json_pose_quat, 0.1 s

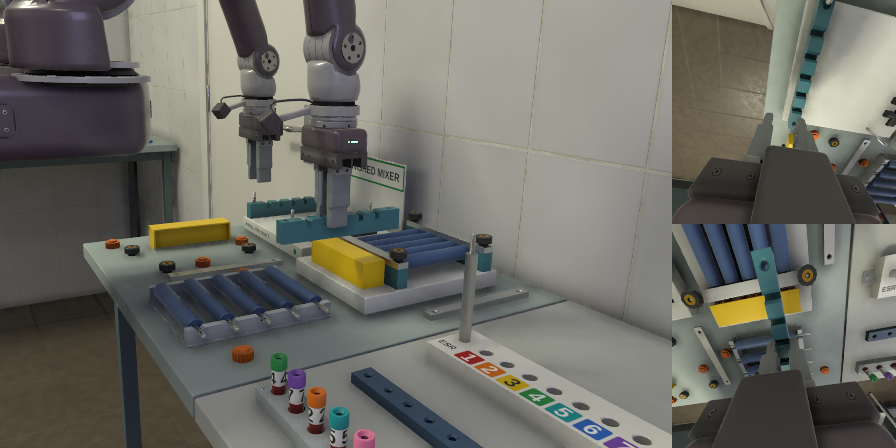R 376 -155 132, 0 -1 -100, 2 -100 1, 17. L 460 275 112, 0 0 -100, 1 -100 0, 31. Base. Camera -49 -867 339, 50 83 -25, 86 -51 3
{"right": {"position": [0.376, -0.155, 0.132], "rotation": [0.006, 1.000, 0.008, 0.001], "gripper": 0.017}, "left": {"position": [0.460, 0.275, 0.112], "rotation": [0.001, 1.000, 0.004, 0.002], "gripper": 0.031}, "base": [0.000, 0.000, 0.000]}

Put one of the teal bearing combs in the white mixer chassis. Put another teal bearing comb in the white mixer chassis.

{"right": {"position": [0.407, -0.099, 0.136], "rotation": [0.002, 1.000, 0.008, 0.002], "gripper": 0.000}, "left": {"position": [0.460, 0.276, 0.112], "rotation": [0.000, 1.000, 0.005, 0.001]}}
